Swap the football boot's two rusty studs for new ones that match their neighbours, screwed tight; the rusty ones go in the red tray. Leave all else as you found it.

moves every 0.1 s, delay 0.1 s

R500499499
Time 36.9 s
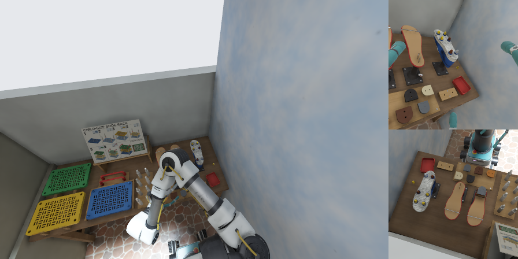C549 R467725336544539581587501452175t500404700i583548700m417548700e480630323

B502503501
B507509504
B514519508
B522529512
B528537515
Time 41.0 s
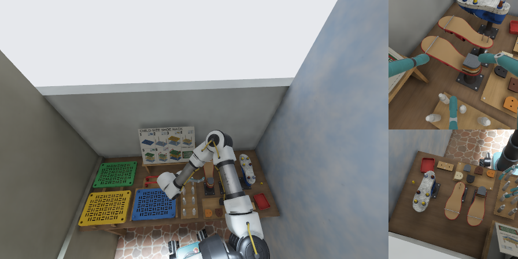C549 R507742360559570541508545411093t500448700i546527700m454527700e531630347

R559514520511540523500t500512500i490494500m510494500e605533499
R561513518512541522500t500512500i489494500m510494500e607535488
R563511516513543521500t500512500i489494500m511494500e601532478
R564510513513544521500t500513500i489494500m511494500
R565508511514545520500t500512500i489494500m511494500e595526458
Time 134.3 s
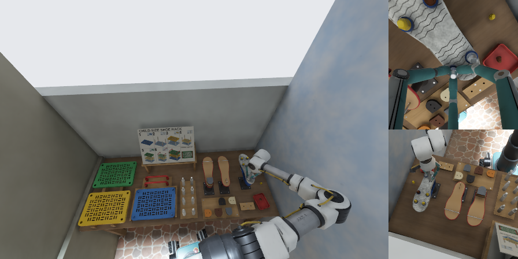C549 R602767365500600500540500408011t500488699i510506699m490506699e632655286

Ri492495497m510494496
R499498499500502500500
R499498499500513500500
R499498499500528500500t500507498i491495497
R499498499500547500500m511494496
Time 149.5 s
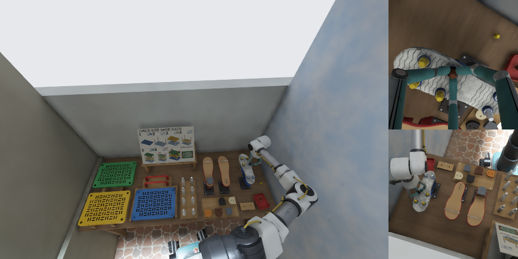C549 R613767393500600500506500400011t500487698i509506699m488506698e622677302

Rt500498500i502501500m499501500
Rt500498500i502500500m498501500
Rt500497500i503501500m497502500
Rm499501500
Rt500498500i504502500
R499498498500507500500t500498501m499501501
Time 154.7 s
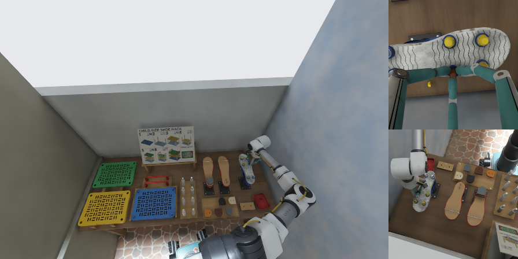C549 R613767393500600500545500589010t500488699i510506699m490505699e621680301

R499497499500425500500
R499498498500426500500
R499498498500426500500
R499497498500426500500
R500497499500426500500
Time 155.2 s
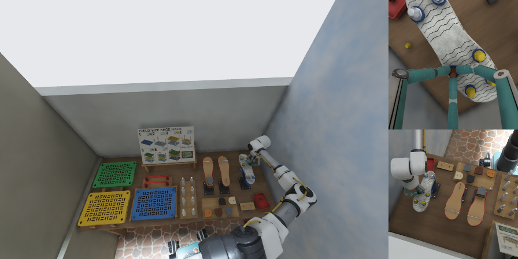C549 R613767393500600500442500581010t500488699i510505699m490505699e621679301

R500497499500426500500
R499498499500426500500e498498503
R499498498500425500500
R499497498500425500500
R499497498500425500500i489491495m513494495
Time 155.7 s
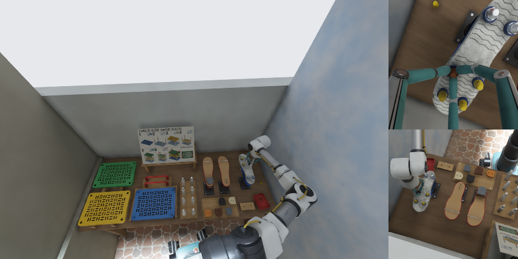C549 R613767393500600500401500487010t500489699i510506699m490506699e621678301

R499497499500426500500
R500498499501426500500
R500498498501426500500
R500497498501429500500t500507498i491493496m510495496
R499498498500445500500t500502499i497498499m503498499
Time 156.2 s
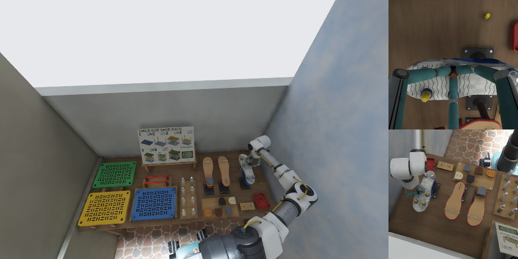C549 R613767393500600500465500406010t500489699i510506699m490506699e622677301

R499498499500464500500t500499500i501500500m500501500
R499498499500482500500t500499500i502500500m500501500
Rt500498500i502500500m499501500
Rt500498500i502501500m499501500
Rt500496500i504502500m496503500
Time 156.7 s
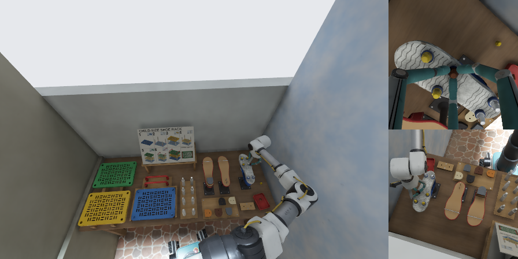C549 R613767393500600500518500402014t500487699i512507699m488507700e622677302

R499498498t500496500i504502500
Ri503502500m497502500
R499498498500507500500t500498501
R499497498500520500500
R499496499500537500500
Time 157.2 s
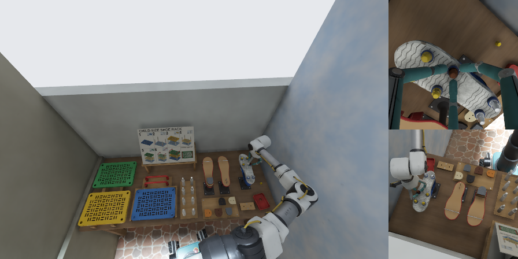C549 R613767393500600500517500401025t500482699i517509699m484509700e622676302

R499495499500553500500e499499501
R499496498500564500500
R499497498500570499500
R499497498500572499500
R499498499500573500500
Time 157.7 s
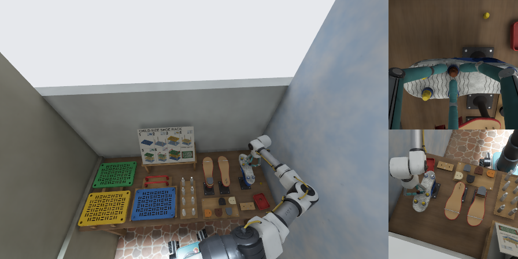C549 R613766393500600500446500416025t500481700i517510699m484510700e622676301

R499498499500573500500
R499499498500573500500
R499498499500573500500
R499498499500572500500
R499499498500572500500
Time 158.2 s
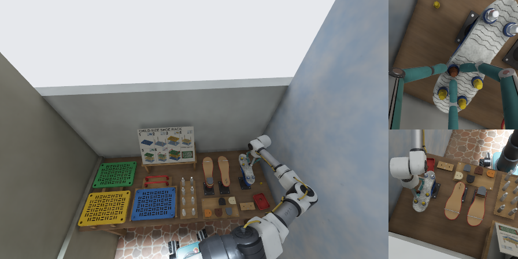C549 R613766393500600500400500507025t500481700i517510699m484510700e622677301

R500498498500573500500
R500498498500573500500e498503503
R499498499500573500500
R499498498500573500500
R499498499500573500500
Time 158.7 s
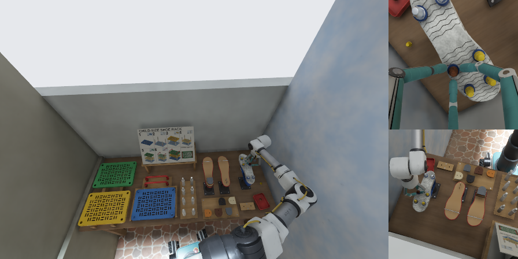C549 R613766393500600500457500590025t500481700i517510699m484510700e621678301

R499498498500573500500
R499499498500572500500
R499498499500572500500
R499499498500572500500e498504502
R499499498500573500500
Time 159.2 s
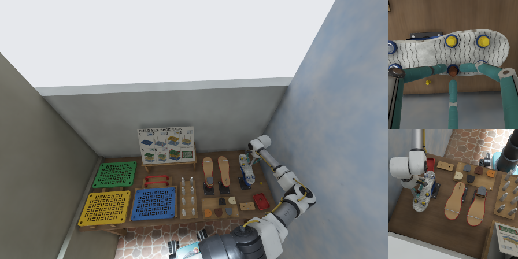C549 R613766393500600500558500581025t500481700i517510699m484510700e621680301

R499500498500573499500
R499500499500573499500
R499501499500573500500
R499500499500563500500t500506500i496498500m505497500
R500500498500544500500
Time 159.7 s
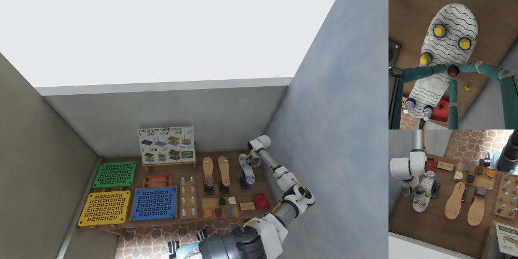C549 R613766393500600500599500489025t500481700i517510699m484510700e620682301

R499499498500525500500t500506500i496498500m505497500
Rt500504500i496498500m504498500
Rt500502499i499500500m501499499
Rt500505498i495497498m506496497
Rt500507497i493496497m508494496
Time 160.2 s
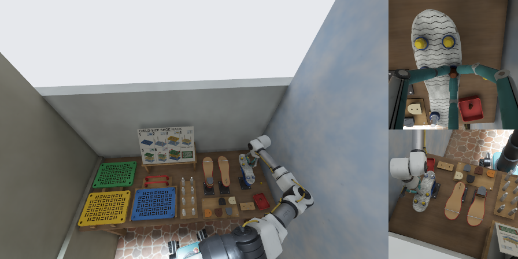C549 R613767393499600500586500450013t500488700i511507699m489507700e620683301

Ri493496497m509494497
R500498498501498499500t500507498m509494497
R500498498501487499500
R500498499500473500500
R500498499500455500500
R499498499500441500500e499496504
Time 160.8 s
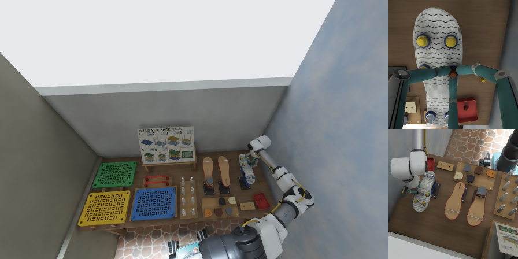C549 R613767393500600500592500461011t500488699i510506698m490505699e620683300

R499498499500432500500
R500498498500428500500
R500498498500427500500
R500498498500427500500t500508497i494494498m511495496
R500498499500428500500
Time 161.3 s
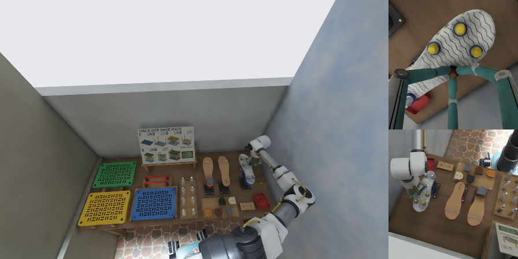C549 R613767393500600500585500552010t500488699i510507698m490505699e621681301

R499498499500428500500i494495498m509496497
R499498499500428500500t500507498
R499498499500427500500t500509497i492495497m510495496
R499498499500427500500t500507498i493496498m508495497
R499498499500427500500t500508497i492495497m510494496
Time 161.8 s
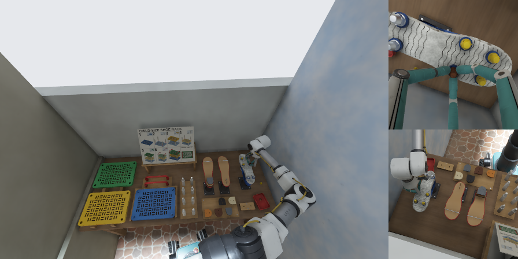C549 R613767393500600500497500600010t500488699i511506699m490506699e621680301

R499498499500427500500i493495497m509495496
R499498499500427500500e499496504
R499498498500427500500t500507498m508496497
R500498498500427500500
R499498498500427500500t500508498m509495497
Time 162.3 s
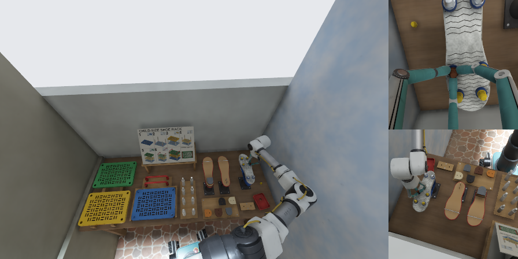C549 R613767393500600500411500545010t500489699i510506699m490506699e621678301

R499498499500428500500t500507498
R499498499500428500500
R499498499500428500500
R499498498500427500500
R499498498500427500500
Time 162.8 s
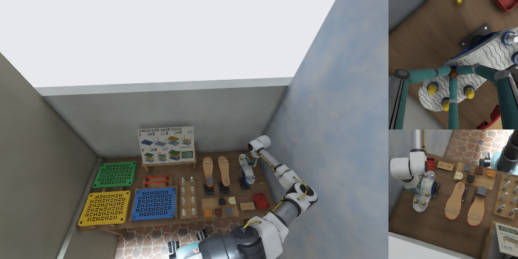C549 R613767393500600500417500445010t500489699i510507699m490506699e622677302

R499498498500427500500
R499498498500430500500t500505498i495496498m508496497
R499498498500446500500t500502499i498499499m503499499
R499498498500465500500t500499500i501500500m500501500
R499498499500483500500t500499500i501501500m499501500
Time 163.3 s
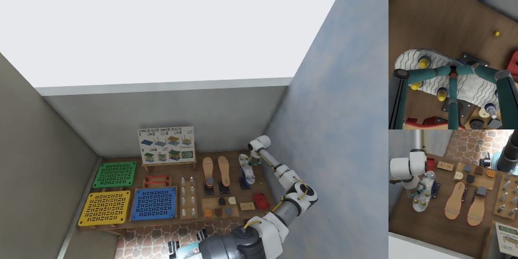C549 R613767392500600500503500400011t500488699i510507699m489506699e622676302

Rt500498500i502501500m499501500
Rt500498500i502501500m498501500
Rt500495500i505502500m496503500
Ri504501500
Rt500497500m497502500
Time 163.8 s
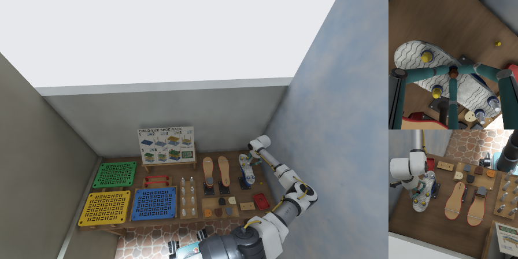C549 R613767393500600499518499402019t500484699i514509699m486508699e621677302

R499498498501507500500
R499497498501519500500t500499500
R500496498500537500500i501501501
R500495498500553500500
R499496499500565500500e498502503
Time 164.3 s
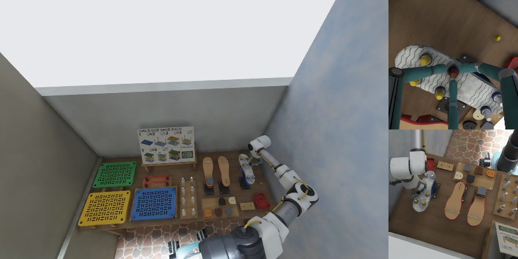C549 R613767393500600500499500400025t500481699i516509699m483510700e622676301

R499497498500570500500e499501502
R499497498500573500500
R499498498500573500500
R499498499500573500500
R499499499500573500500
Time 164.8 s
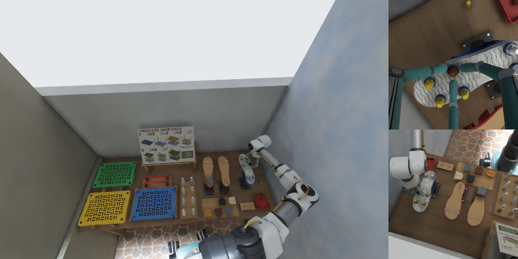C549 R613766393500600500415500447026t500481699i517510700m483510700e622676301

R499498499500573500500
R499498499500573500500
R499498498500573500500
R499499498500573500500
R499498498500573500500e498502502
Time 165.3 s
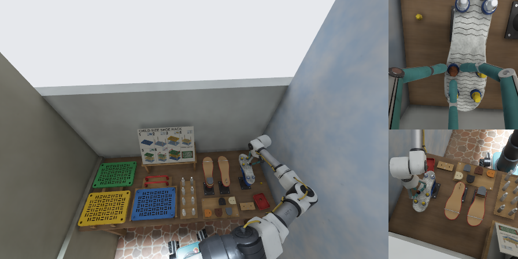C549 R613766393500600500412500548026t500481699i517510700m483510700e622678301

R499498498500573500500
R500498499500573500500
R500498499500573500500
R499499499500573500500
R499498498500574500500
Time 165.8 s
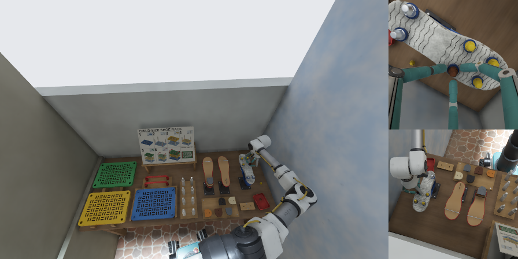C549 R613766393500600500500500600026t500481699i517510700m483510700e621679301

R499498498500574500500
R499498498500573500500
R499499498500573500500e498504502
R499500498500573500500
R499500499500573500500
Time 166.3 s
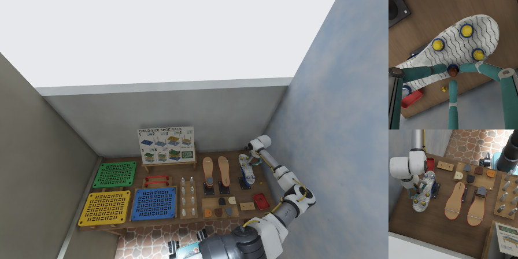C549 R613766393500600500588500548026t500481699i517510700m483510700e621681301

R499501499500573500500
R499501499500563499500t500504500i495497500m504497500
R499500498500545499500
R499499498500525500500t500504500i495497500m504498500
R499498498500511500500t500504500i496497500m505498500
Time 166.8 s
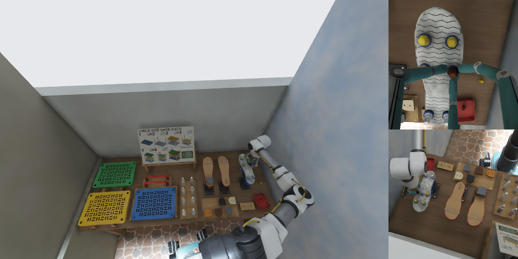C549 R613767393500600500589500455019t500484699i514508700m486508700e620682301

Rt500504500i497498500
Rt500502499i495497498m504498498
Rt500506498i490495496m509495496
Rt500510496i485492493m513492494
R499498499501498500500i486492494
R499498499501487500500
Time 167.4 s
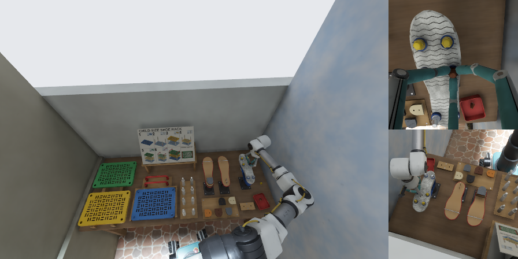C549 R613767392500600499585500447010t500488699i510505699m490506699e620683301

R499498498501473500500t500508497
R499498498500454500500m513493495
R499498498500440500500
R499498498500431500500
R499498498500428500500
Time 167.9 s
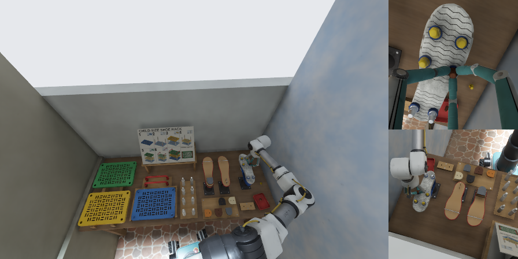C549 R613767393500600500600500499010t500488698i509506699m490505699e620682300

R499498498500427500500e499496504
R499498498500427500500
R500497498500427500500
R500498498500427500500i488491495m514494495
R500498498500427500500
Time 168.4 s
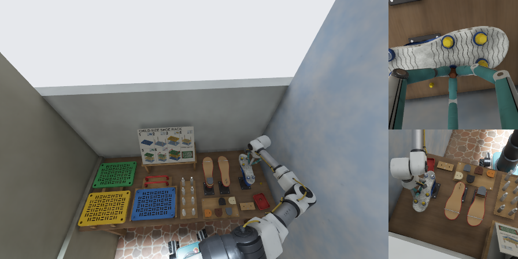C549 R613767392500600500549500587010t500488698i509506699m490505699e621680301

R500498498500427500500
R499498498500427500500
R499498498500427500500
R500498499500427500500
R500498499500426500500
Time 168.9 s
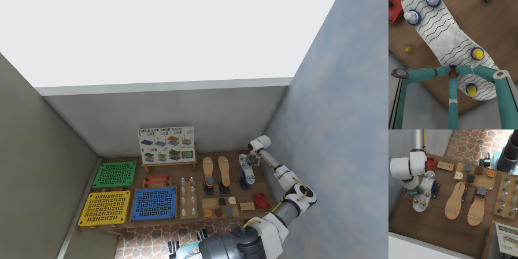C549 R613767392500600500448500585010t500488698i510505699m490506699e621679301

R500498499500426500500
R500498499500427500500
R500498499501427500500e500496502
R500498499501427500500
R500498499501427500500
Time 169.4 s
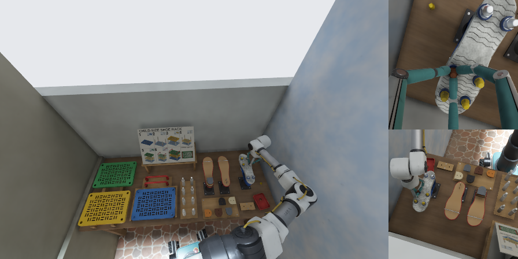C549 R613767393500600500400500495010t500489698i510506699m490506699e621678302

R499498499500427500500
R499498499500427500500
R499498499500426500500
R499498499501426500500
R499498499501430500500t500506498i490493496m510495496
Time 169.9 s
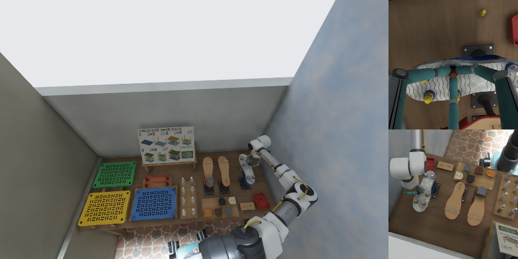C549 R613767393500600499457499410010t500489698i510506699m490506699e622677302

R499498499501446500500t500502500i497497499m504498499
R499498499500465500500t500499500i501500500m500501500
R499498499500483500500t500499500i501501500m499501500
R499498498500493500500t500498500i502501500m499501500
Rt500497500i502501500m499501500
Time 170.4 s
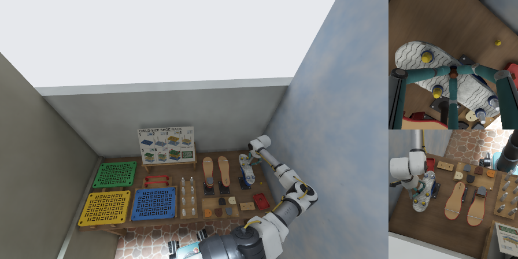C549 R613767393500600500517500401014t500487698i511507700m488507699e622676302

Rt500496500i503501500m497502500
Rt500498500i504501500
Rt500498501i504502500m497502500
R499498499500507500500t500498501
R499497499500519500500
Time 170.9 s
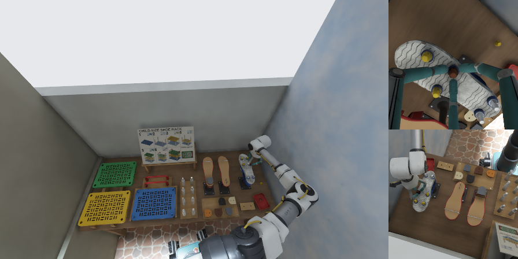C549 R613767393500600500518500402023t500482699i516509700m484509699e622676302

R499496499500536500500t500499500m499500500
R499496498500552499500
R499496498500564499500e499500502
R499497498500569500500
R499497499500571500500
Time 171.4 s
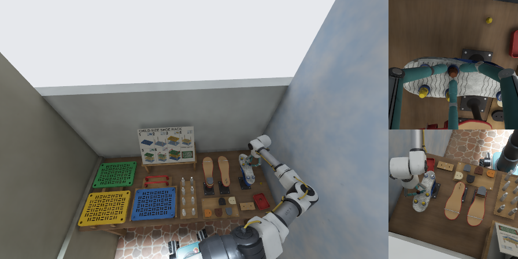C549 R613766392500600500456500410026t500481699i517510700m483510700e622676302

R499498499500572500500
R499498498500572500500
R499498499500572500500
R499498498500572500500
R499499498500572500500
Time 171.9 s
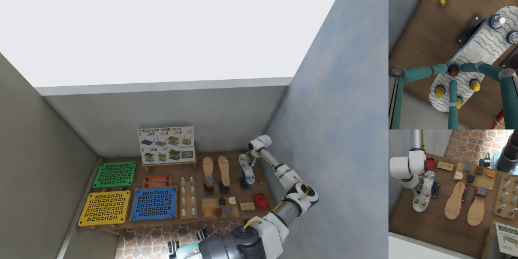C549 R613765393500600500400500494026t500481699i517510700m483510700e622676301

R499499499500572500500
R499498499500572500500
R499498498500572500500
R499498498500572500500e498503502
R499498498500571500500
